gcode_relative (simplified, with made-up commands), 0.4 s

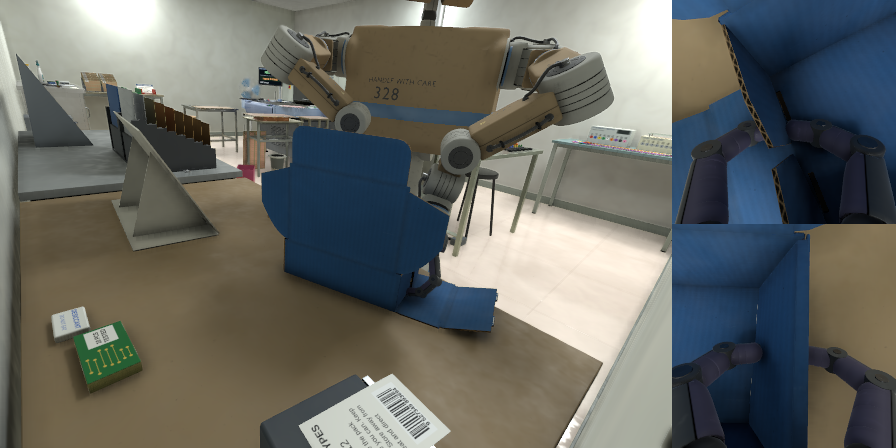R 435 -100 29, 59 -4 -81, -8 -100 -1, 32, tips 0 -27 129, 0 21 129. L 477 119 5, 60 -8 -79, -41 -88 -23, 1, tips 0 9 128, 0 -8 130. Base. Camera 1021 178 352, -87 -33 -38, -39 92 8

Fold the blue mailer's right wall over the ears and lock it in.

T1 G91 G1 X6.6 Y-5.3 Z-3.7 A-0.2 B0.1 C-0.1 S7.6
T1 M100 (thumb) 0.0 5.2 -1.2
T1 M100 (index) 0.0 -6.2 -1.7
T2 G91 G1 X0.0 Y0.0 Z0.0 A0.0 B0.0 C0.0 S0.0
